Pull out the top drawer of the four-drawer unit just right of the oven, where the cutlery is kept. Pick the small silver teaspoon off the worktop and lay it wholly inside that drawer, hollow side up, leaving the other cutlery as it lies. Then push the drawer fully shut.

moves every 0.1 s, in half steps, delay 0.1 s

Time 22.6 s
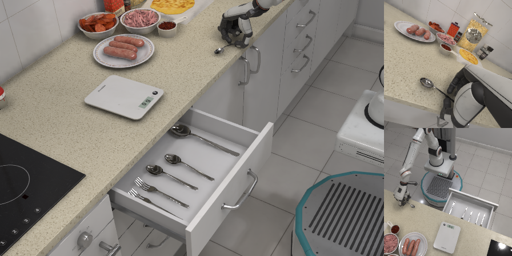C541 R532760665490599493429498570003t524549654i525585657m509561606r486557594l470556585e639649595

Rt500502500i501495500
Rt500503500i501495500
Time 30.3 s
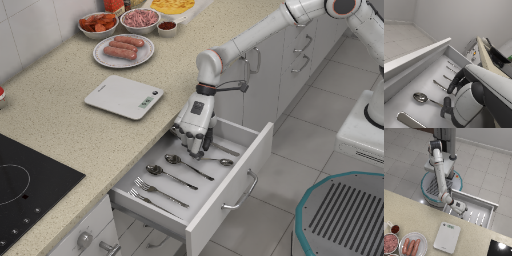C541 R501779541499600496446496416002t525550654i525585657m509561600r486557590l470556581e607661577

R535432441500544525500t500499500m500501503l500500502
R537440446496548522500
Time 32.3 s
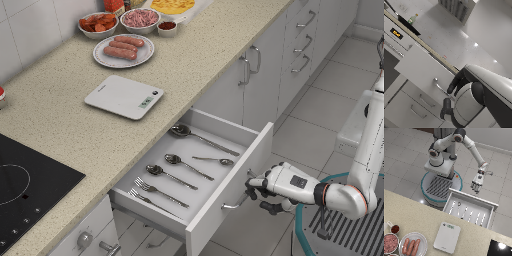C541 R540789494451579535432439542004t524548654i525585657m509562605r486557594l470556584e626679517

R525566499500514508500
R516540502500508506500
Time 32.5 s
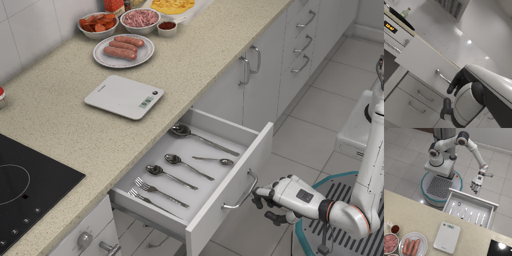C541 R543797494450577539438437546004t524548654i525585657m509562605r486557594l470556584e626686512

R506516502
R499504502499500498500
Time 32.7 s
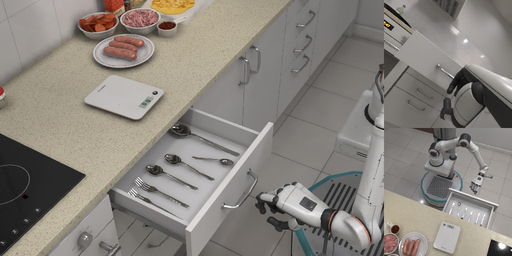C541 R544800494449576540440435547004t524548654i525585657m509562605r486557594l470556584e626688511

hold
hold
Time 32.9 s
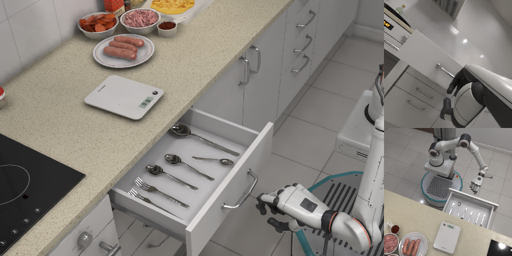C541 R544801494449576540440435547004t524548654i525585657m509562605r486557594l470556584e625688511

R487498511
R470498521
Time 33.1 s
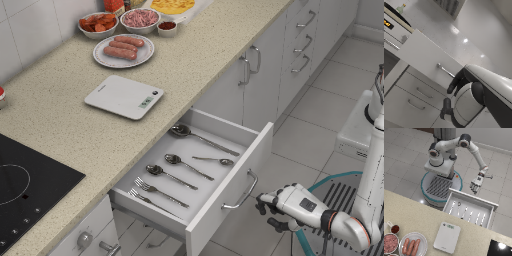C541 R544801494450577540440436547004t524548654i525585657m509562605r486557594l470556584e625688511

R461500529
R459498530
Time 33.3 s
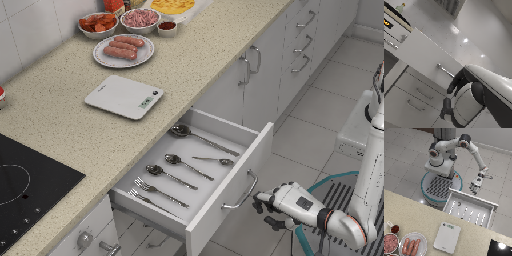C541 R540801497450577540440436547004t524548654i525585657m509562605r486557594l470556584e622688513

R454498533
R441498540
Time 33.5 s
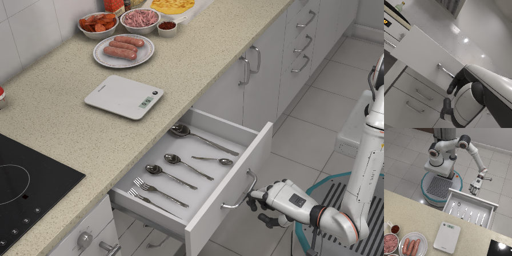C541 R536801500450576540440436547002t524548654i526583656m509562605r486557594l470556584e620688514

R431498548i499503501
R423498554i499504501
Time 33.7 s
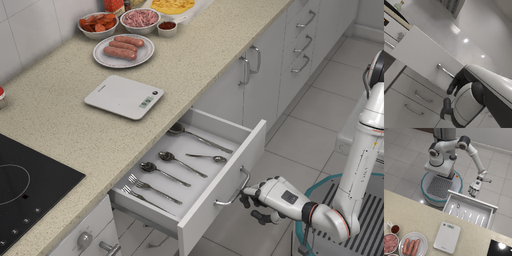C541 R529801504449576540440435547002t524548654i526583656m509562605r486557594l470556584e616688517

R418498557
R416496558i499504501
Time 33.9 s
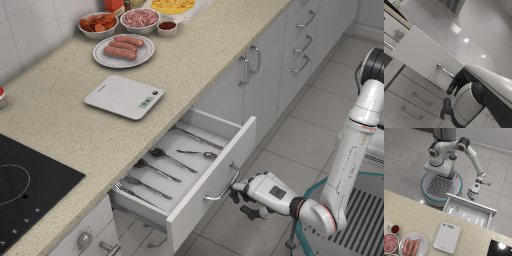C541 R523801508450576541440435547002t524548654i526583656m509562605r486557594l470556584e613688518

R418496559i499504501
R418496559i499505501
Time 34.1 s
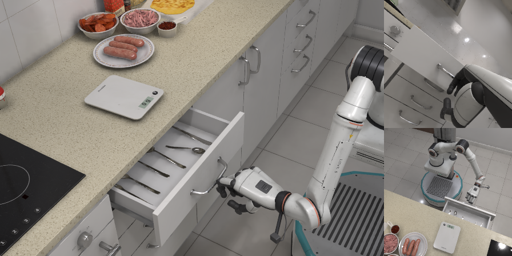C541 R512801515450577540440436547003t524548654i525583656m509562605r486557594l470556584e606689524

R420496557
R418496559
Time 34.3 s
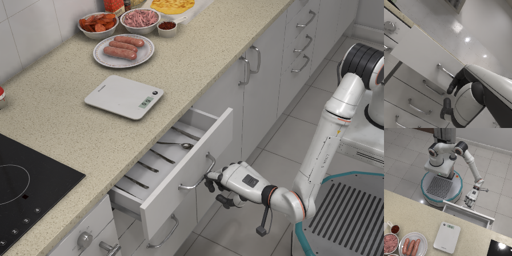C541 R503801521450577540439436547003t524548654i525584656m509562605r486557594l470556584e602690527

R420496557i499504502
R423496556499500502500i499504502
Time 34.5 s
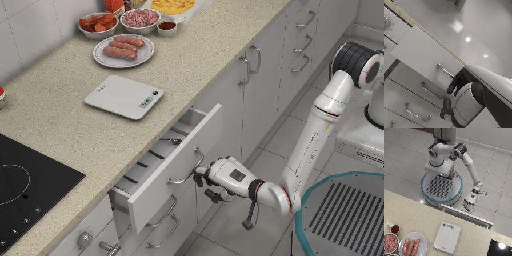C541 R497801525450577540439436547003t524548654i525585656m509562605r486557594l470556584e599690529

R435496549
R448496540
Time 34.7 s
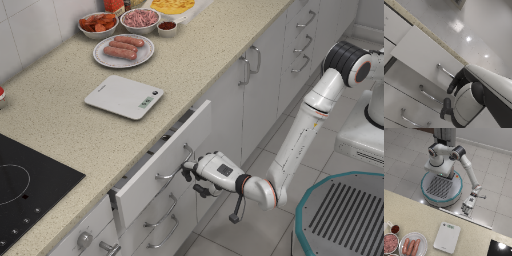C541 R486801532450576541440435547004t524548654i525586657m509562605r486557594l470556584e594693534

R459496530
R467496524
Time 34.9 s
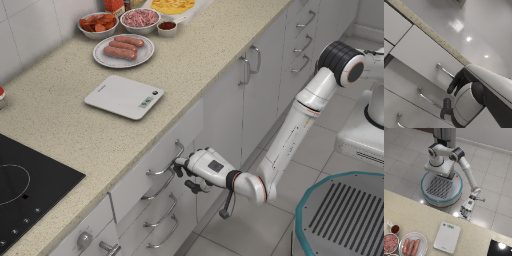C541 R481801536450576541440435547004t524548654i525586657m509562605r486557594l470556584e592694536

R471496521i500502500
R474496520
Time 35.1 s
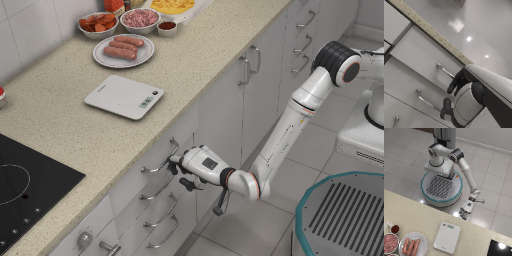C541 R478801538450576541440435547004t524548654i525586657m509562605r486557594l470556584e590695537

R476496518
R479498515i500499499
